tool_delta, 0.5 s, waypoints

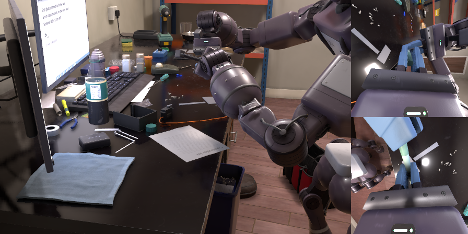R 112 366 1417, -4 89 -45, -97 7 22, 10. L 91 338 1355, -16 27 95, 45 -84 31, 12. Camera 1247, 0 37 93, 100 0 0

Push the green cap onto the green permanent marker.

R496501500500500500490 L498500502500499500488
